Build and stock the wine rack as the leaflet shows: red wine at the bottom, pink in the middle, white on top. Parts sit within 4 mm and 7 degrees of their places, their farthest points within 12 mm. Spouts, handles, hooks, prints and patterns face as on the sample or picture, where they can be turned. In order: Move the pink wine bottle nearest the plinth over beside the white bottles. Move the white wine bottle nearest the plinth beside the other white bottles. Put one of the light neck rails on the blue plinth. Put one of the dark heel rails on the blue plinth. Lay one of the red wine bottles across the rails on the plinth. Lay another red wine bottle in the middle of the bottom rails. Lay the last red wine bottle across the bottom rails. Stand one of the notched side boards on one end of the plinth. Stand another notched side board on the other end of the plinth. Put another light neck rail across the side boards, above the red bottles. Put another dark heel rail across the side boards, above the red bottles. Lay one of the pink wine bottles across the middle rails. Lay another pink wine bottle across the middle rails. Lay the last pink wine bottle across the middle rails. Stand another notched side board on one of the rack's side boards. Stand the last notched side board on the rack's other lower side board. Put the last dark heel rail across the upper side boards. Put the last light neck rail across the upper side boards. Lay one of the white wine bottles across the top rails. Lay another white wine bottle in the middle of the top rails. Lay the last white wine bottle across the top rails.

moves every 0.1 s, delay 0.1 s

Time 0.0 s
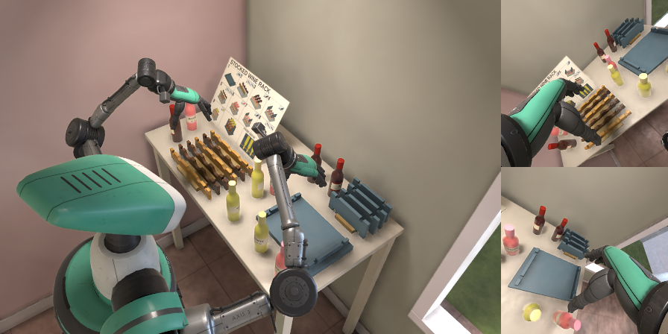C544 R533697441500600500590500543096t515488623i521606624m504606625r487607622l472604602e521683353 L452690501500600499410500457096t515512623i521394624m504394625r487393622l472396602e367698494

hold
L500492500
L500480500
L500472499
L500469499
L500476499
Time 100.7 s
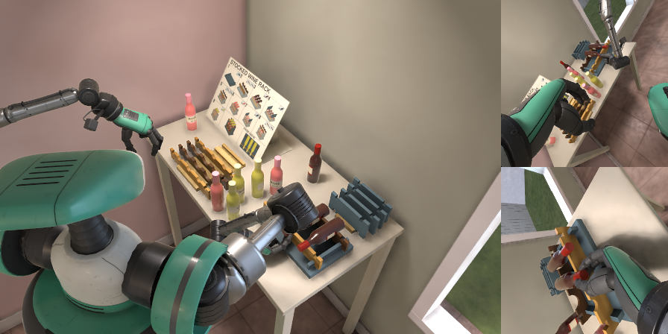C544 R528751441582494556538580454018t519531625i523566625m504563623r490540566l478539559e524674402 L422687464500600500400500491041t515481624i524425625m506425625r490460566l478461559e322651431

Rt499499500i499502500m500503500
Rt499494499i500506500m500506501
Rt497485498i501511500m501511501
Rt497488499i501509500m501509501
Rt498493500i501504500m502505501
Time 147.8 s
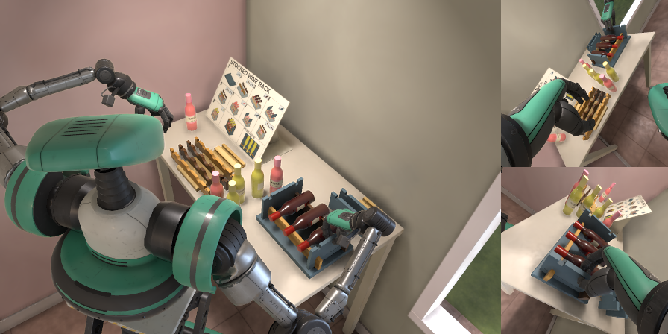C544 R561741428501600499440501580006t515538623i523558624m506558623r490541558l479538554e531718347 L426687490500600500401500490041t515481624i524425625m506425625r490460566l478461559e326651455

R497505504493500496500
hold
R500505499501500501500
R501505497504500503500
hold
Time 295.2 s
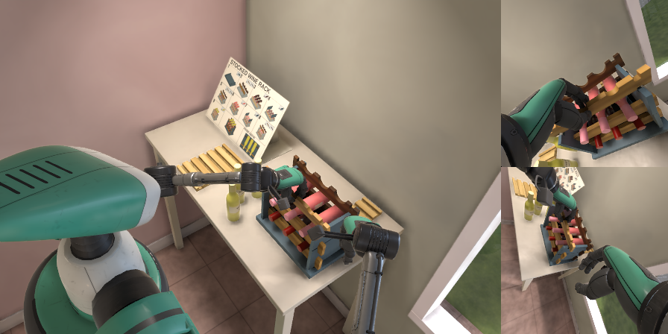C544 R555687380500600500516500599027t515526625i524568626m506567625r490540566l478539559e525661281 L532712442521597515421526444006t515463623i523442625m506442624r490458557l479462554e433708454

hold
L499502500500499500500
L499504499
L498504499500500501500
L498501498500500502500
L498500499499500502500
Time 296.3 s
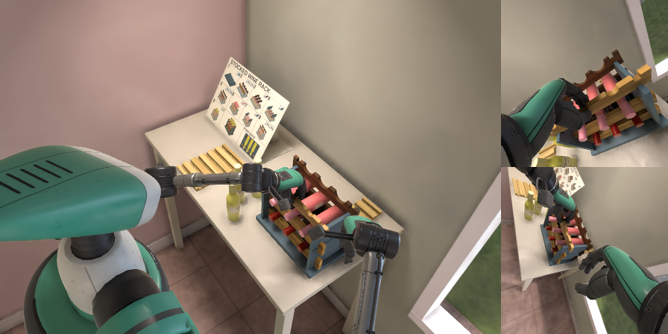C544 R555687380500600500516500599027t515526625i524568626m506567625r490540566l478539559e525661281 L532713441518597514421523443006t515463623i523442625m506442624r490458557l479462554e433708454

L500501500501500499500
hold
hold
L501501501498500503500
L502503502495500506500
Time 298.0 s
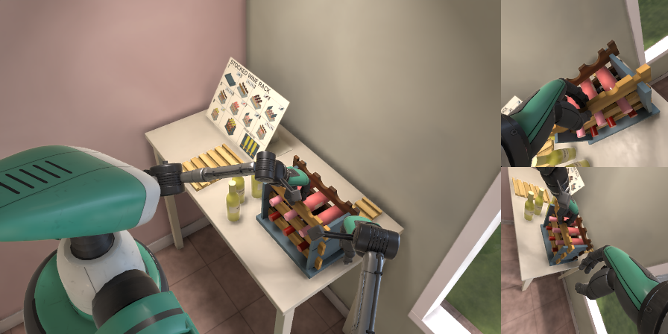C544 R555687380500600500516500599027t515526625i524568626m506567625r490540566l478539559e525661281 L533716442502600503419503442009t515464623i524441625m507440625r490458557l479462554e439704452

Lt500502500i500498500m500498500
Lt500503500i500498500m500498500
Lt500507501i500494500m500494500r500502502l500500502
Lt500507501i500493500m499493500r500501504
Lt500506501i500495500m500495500l500499504
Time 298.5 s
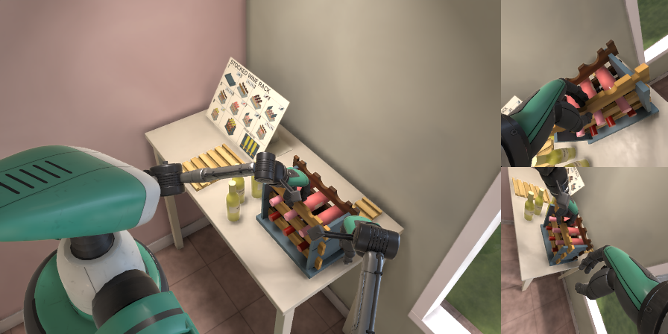C544 R555687380500600500516500599027t515526625i524568626m506567625r490540566l478539559e525661281 L532716442502600503419503442021t515470624i524434625m507434625r490459559l479462556e438704452

Lt500502501i500499500m500499500r500500502
L500496500t500506500i500496500m500496500r500500502l500499503
L500492500t500509500i500492500m500493500r500500502
L497484502500502500500r500500502
L491477505500505500500r500500502
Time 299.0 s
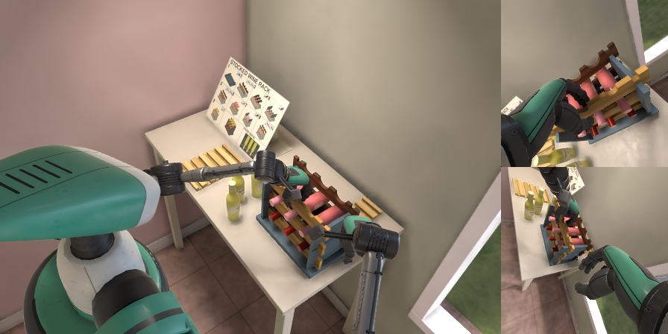C544 R555687380500600500516500599027t515526625i524568626m506567625r490540566l478539559e525661281 L532713442502600503418503443039t515480624i524426625m506426625r490459563l478461559e439703453

L480475511500509500500i500499500r500500502
L468478517499513501500m500499500r500500502
L459484522499516501500
L454490525499517501500r500501501
L452498526499517501500r500501501
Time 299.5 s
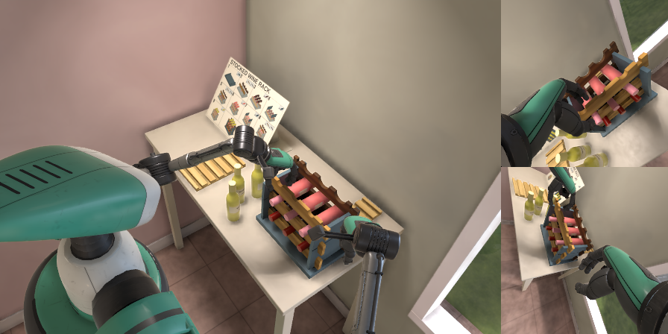C544 R555687380500600500516500599027t515526625i524568626m506567625r490540566l478539559e525661281 L514703452502600502406503465042t515482624i524425625m507424625r490460565l478461560e426703462

L451504527499517501500
L452510526499517501500
L454514525499517501500
L458520523499516502500
L462525521499515502500
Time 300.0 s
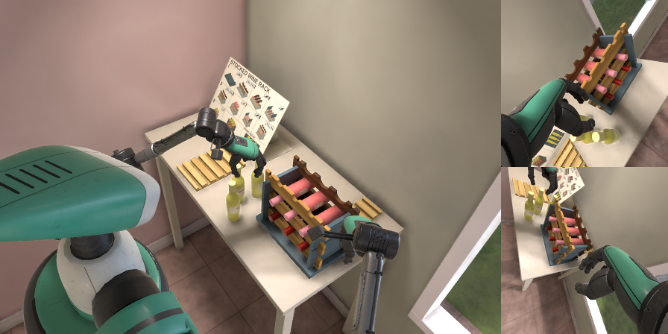C544 R555687380500600500516500599027t515526625i524568626m506567625r490540566l478539559e525661281 L491710464501600500400501494042t515482624i524425625m507424625r490460566l479461560e398706468

L471524516500513501500
L481519511500510501500
L490511505
L497505502
hold
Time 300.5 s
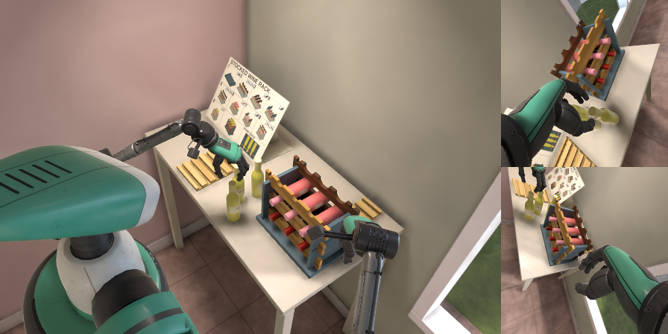C544 R555687380500600500516500599027t515526625i524568626m506567625r490540566l478539559e525661281 L484717468500600500400500505042t515482624i524425625m507424625r490460566l479461560e385706467

hold
L500501500500501500500
L500505501499502500500
L500511501499502500500t501491499i500505499m500504499r500500499l500500499
L500519501499502500500t500498500i500502500m500502500r500499500l501500500
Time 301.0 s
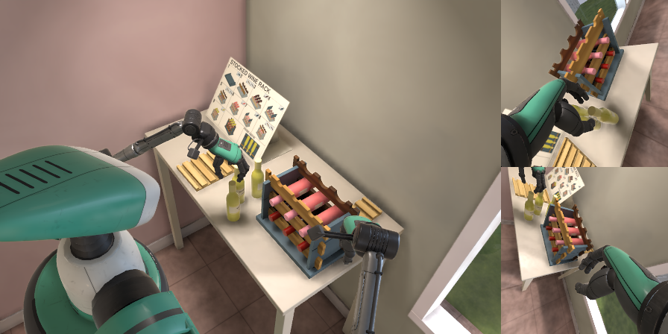C544 R555687380500600500516500599027t515526625i524568626m506567625r490540566l478539559e525661281 L484719468500600499400500507040t515480624i524426625m507425625r490460566l478461559e385707466

L500523501t500494500i500503500m500503500
L500520501500501500500t501483496i499509499m499509498r500500498l500500498
L500513500t500498500i500501500m500501500r500500501l500500501
L500506500t501488498i499507499m500507499r500500499l500500499
Lt499511503i501496501m500497502r500500501l500500501
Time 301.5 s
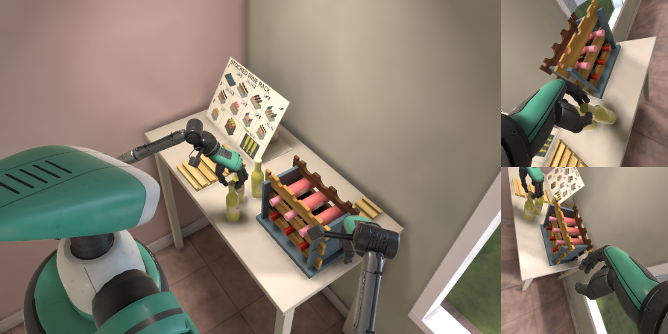C544 R555687380500600500516500599027t515526625i524568626m506567625r490540566l478539559e525661281 L484727469500600499400500509021t516468623i523433625m506432624r490460565l479461559e382709464

Lt499508502m500498501r500500501
Lt499511502m500496501
Lt500504500i500498500
Lt502484500i498507501m497507502
Lt504474495i498514496m498514495
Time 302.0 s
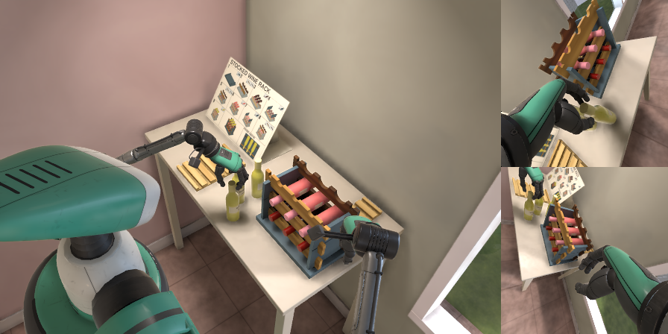C544 R555687380500600500516500599027t515526625i524568626m506567625r490540566l478539559e525661281 L484727469500600499400500509031t515476625i523430626m506429626r490460566l478461559e382709464

Lt504474494i498514496m499514495
Lt505470488i499514496m500514494
Lt503468486i498514495m501513493
Lt502468485
Lt500470486
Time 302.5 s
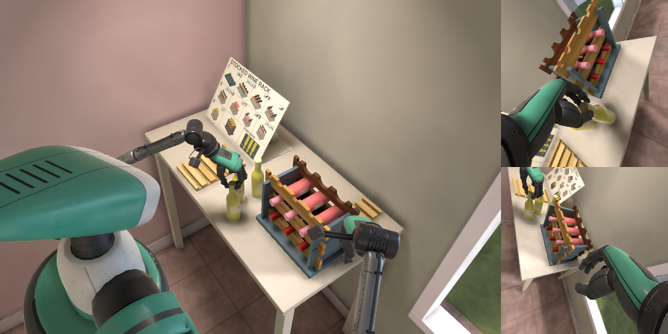C544 R555687380500600500516500599027t515526625i524568626m506567625r490540566l478539559e525661281 L484727469500600499400500508014t519463624i522434625m504436624r490460566l478461559e382709464

Lt500471486m501514493
Li499517494
hold
hold
hold
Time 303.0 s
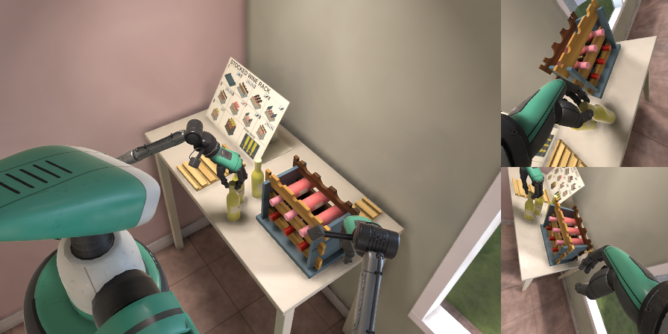C544 R555687380500600500516500599027t515526625i524568626m506567625r490540566l478539559e525661281 L484727469500600499400500508014t519463624i523433625m503435624r490460566l478461559e382709464

hold
hold
L500498499
hold
hold
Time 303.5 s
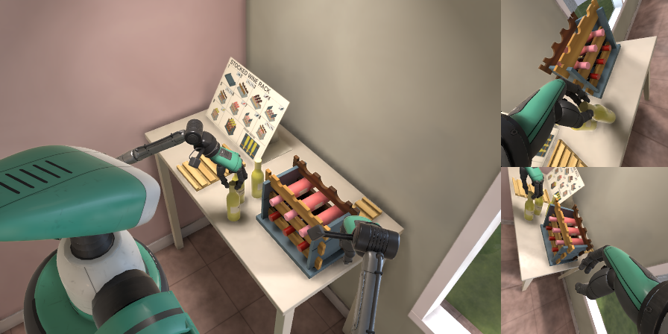C544 R555687380500600500516500599027t515526625i524568626m506567625r490540566l478539559e525661281 L484727469500600499400500508014t519463624i523433625m503435624r490460566l478461559e382709464

hold
L500496500
L500490500500501501500
L499477502500503502500
L497464505501507504500
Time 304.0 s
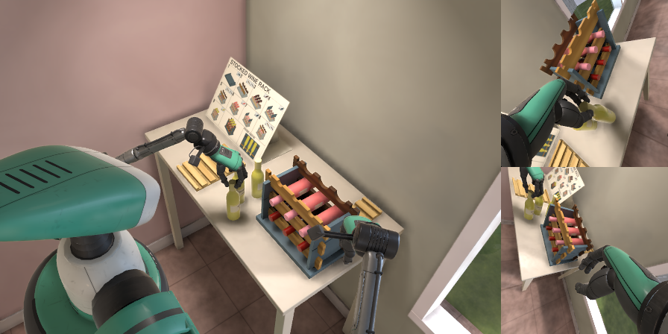C544 R555687380500600500516500599027t515526625i524568626m506567625r490540566l478539559e525661281 L484723469499600499401499510014t519463624i523433625m503435624r490460566l478461559e384708466

L496453509502514509500
L496448511503521514500
L499446509505527517500e552460518
L503449505508529518500e550450516
L508452499511530518500e547444511
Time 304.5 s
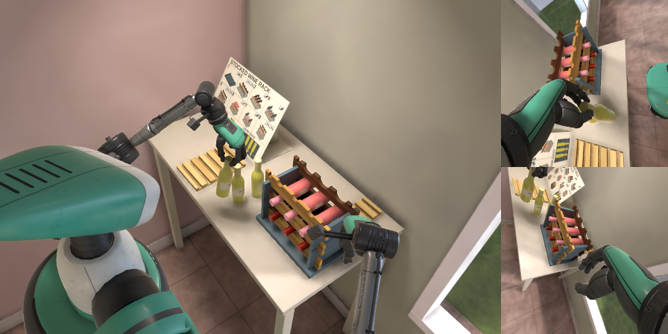C544 R555687381500600500516500599027t515526625i524568626m506567625r490540566l478539559e525661281 L482698474477597512414474544014t519463624i523433625m503435624r490460566l478461559e405691474

L513457494512530517500e544444504
L518462488514530515500e539442498
L521468484515530513500e533440493
L524474479517530511500e532446487
L527480476518530510500
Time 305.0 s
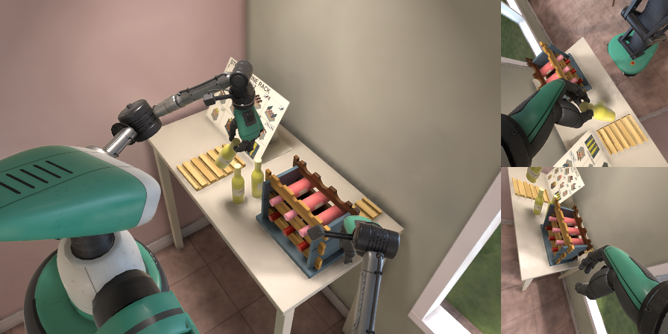C544 R555686380500600500516500599027t515526625i524568626m506567625r490540566l478539559e525661281 L492680468470579554462439569014t519463624i523434625m503436624r490460566l478461559e424662473

L530486471519530508500e530458478
L531492469520530506500e526460476
L532496467521530503500e523469476
L532499466521530501500e523480477
L532506465520530499500e523491479
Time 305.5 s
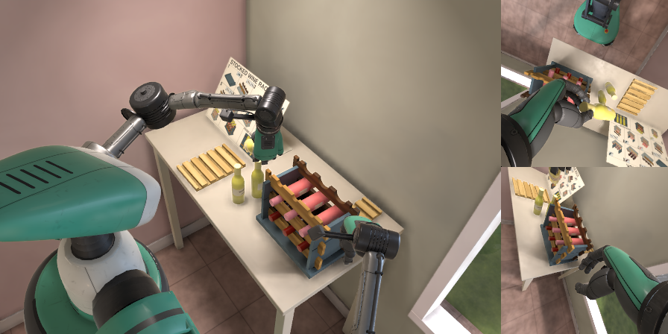C544 R555687380500600500516500599027t515526625i524568626m506567625r490540566l478539559e525661281 L510676454503551586501414551014t519463624i523434625m503436624r490460566l478461559e438645461

L532511465520530497500e520495481
L532515464520530495500e516497484
L531519465520530493500
L530523466519530491500
L528527467518530489500
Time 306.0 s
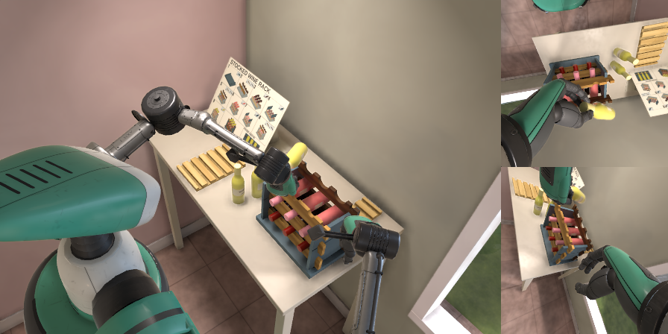C544 R555687380500600500516500599027t515526625i524568626m506567625r490540566l478539559e525661281 L526684438548521585510402519014t519463624i523434625m503436624r490460566l478461559e446644453

L526529470516530487500
L522530473514528487500
L515526480510522489500
L509518486506515492500
L504509494503508496500
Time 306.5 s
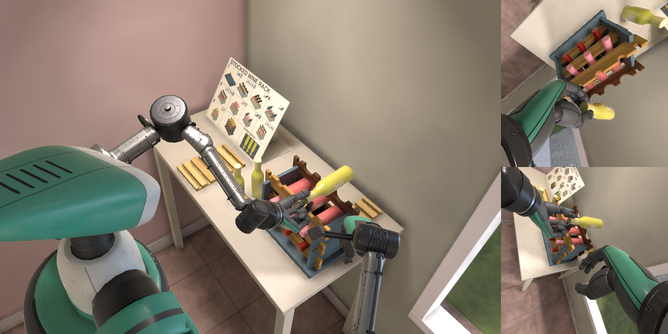C544 R555687380500600500516500599027t515526625i524568626m506567625r490540566l478539559e525661281 L537696425580493559495400496014t519463624i523434625m503436624r490460566l478461559e449649453

hold
L500499501500500499500
hold
L500499500
L500500500
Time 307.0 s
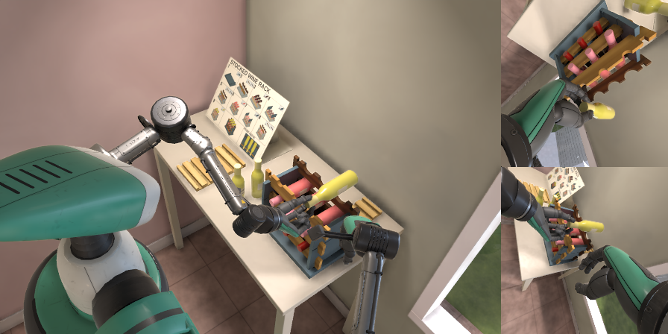C544 R555687380500600500516500599027t515526625i524568626m506567625r490540566l478539559e525661281 L538696424582492557493400495014t519463624i523434625m503436624r490460566l478461559e449650453

L500504501501500501500
L500510502503501502500
L500517503505502504500
L500523503506502506500
L500524502505501506500
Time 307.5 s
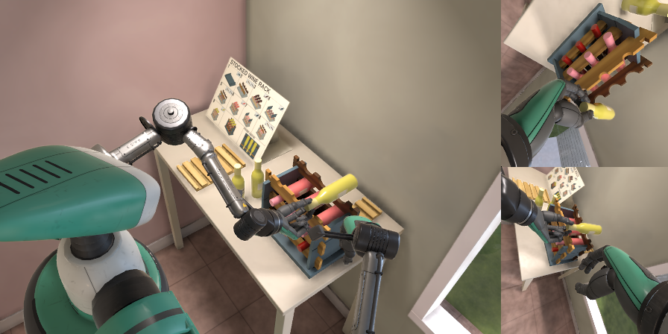C544 R555687380500600500516500599027t515526625i524568626m506567625r490540566l478539559e525661281 L538703425583494555499401490014t519463624i523434625m503436624r490460566l478461559e450652452

L500522502504501504500
L500517501502501502500
L499514500e503503497
L500509500
L500505500
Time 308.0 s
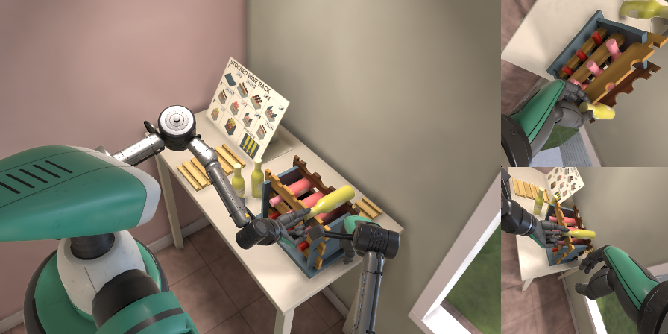C544 R555686380500600500516500599027t515526625i524568626m506567625r490540566l478539559e525661281 L538712426584495554503401487014t519463624i523434625m503436624r490460566l478461559e452655451

hold
hold
hold
L500500498t500485494i499508498m501507497
L500499496t500499500i500500501m500500501
Lt500501500i500499500m500499500
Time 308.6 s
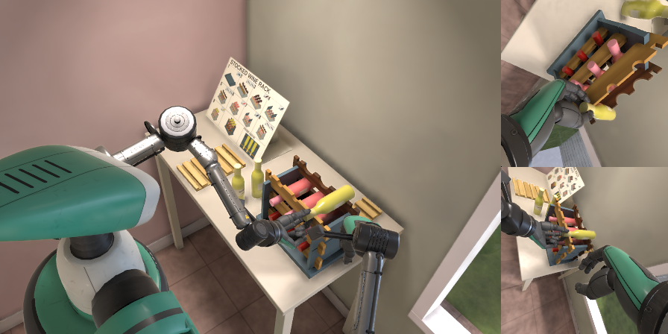C544 R555687380500600500516500599027t515526625i524568626m506567625r490540566l478539559e525661281 L538712425584495554503401487015t520465624i524433625m504436624r490460566l478461559e453655450

L499500498t500501500i500498500m500498500
Lt499501499i500498499m500498499
L500501500t499502500i500498500m500497500
L500501501t497513499i500491500m500491500
Lt496518499i500490500m502490501
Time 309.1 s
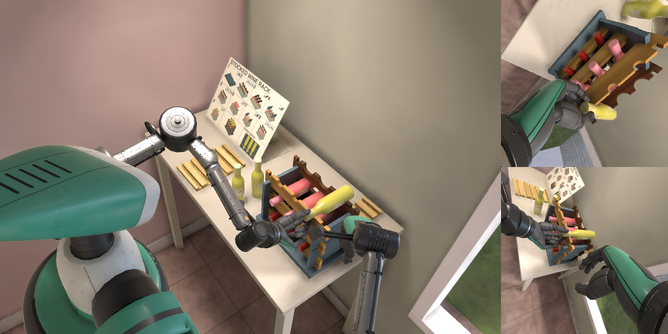C544 R555687380500600500516500599027t515526625i524568626m506567625r490540566l478539559e525661281 L538713425584495554503401487030t519473624i524427625m503429624r490460566l478461559e453655450

Lt496514500i500493501m502493501
Lt497505500i500499500m502498501
L499499500
L496499498i500503500
L492499495m501500500
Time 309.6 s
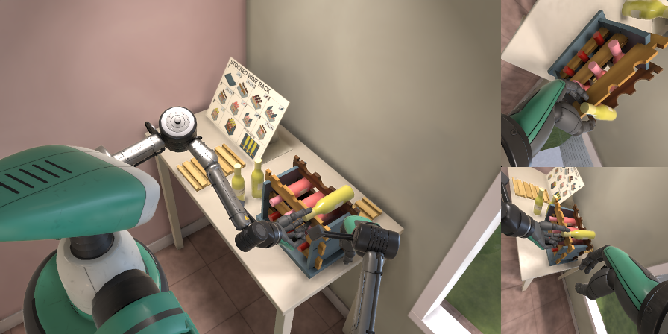C544 R555687380500600500516500599027t515526625i524568626m506567625r490540566l478539559e525661281 L537713425584495554503401487043t515482624i524424625m506425625r490460566l478461559e453655450

L485498491499498501500
L478498490497495503500
L472497493493488507500
L468497498489481510500
L467497504486476512500
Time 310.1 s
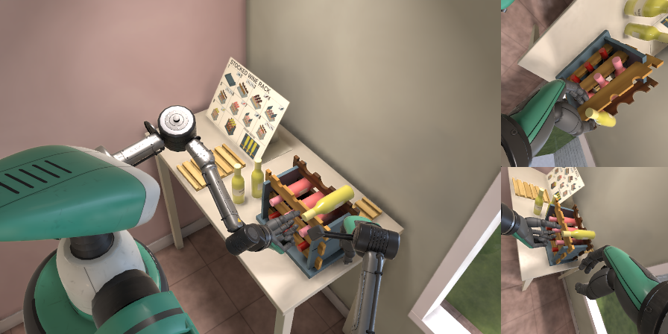C544 R555687380500600500516500599027t515526625i524568626m506567625r490540566l478539559e525661281 L524712422572511569515401500042t515481624i524425625m507425625r490460566l478461559e452655451

L467497510483473512500
L469497516482472511500
L471498520481473509500
L472498524481473507500e481507521
Re501498500 L473498527480473506500e477506523
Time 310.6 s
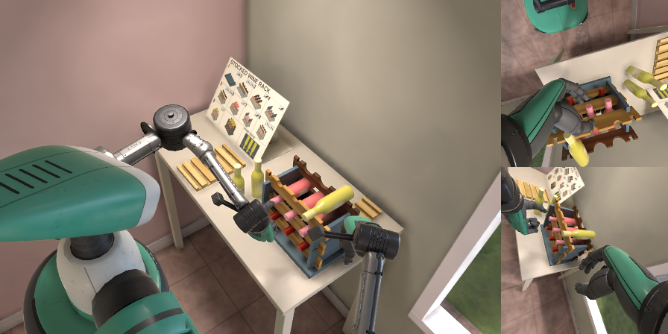C544 R555687380500600500516500599027t515526625i524568626m506567625r490540566l478539559e525661281 L508712430535542584522409536042t515481624i524425625m507425625r490460566l478461559e446659458

L475499529480473504500e473507524
L477497532480473502500
L477500534480473500500
L479499537480473499500
L480501538481473497500
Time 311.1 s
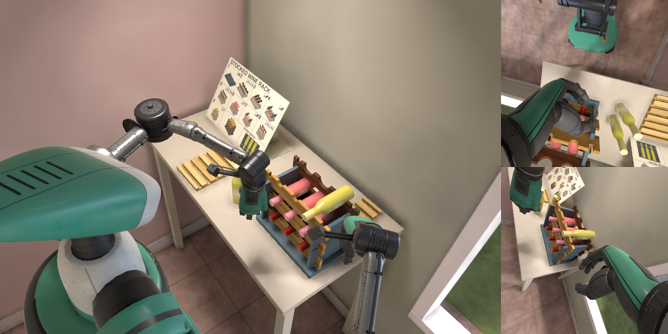C544 R555687380500600500516500599027t515526625i524568626m506567625r490540566l478539559e525661281 L494713447493574567494432573042t515481624i524425625m507425625r490460566l478461559e429664471

L482501539481474495500
L484501540481474494500e456507515
L486502542482474493500
L489502542483473491500
L491504541483473489500
